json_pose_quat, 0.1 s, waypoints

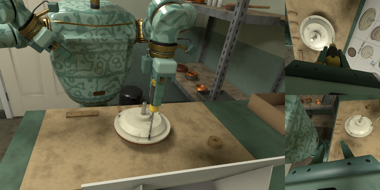R 351 -139 254, -11 69 -71, 99 16 0, 50. L 605 50 213, 0 0 -100, 97 -22 -1, 33. Base. Camera 997 -196 471, -77 41 -48, 42 90 9
{"right": {"position": [0.351, -0.139, 0.254], "rotation": [0.288, -0.602, -0.703, -0.245], "gripper": 0.050}, "left": {"position": [0.605, 0.050, 0.213], "rotation": [0.003, -0.782, -0.623, 0.001], "gripper": 0.033}, "base": [0.000, 0.000, 0.000]}

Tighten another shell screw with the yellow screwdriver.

{"right": {"position": [0.350, -0.139, 0.254], "rotation": [0.285, -0.606, -0.703, -0.239]}, "left": {"position": [0.606, 0.050, 0.213], "rotation": [0.005, -0.413, -0.911, -0.001], "gripper": 0.023}}
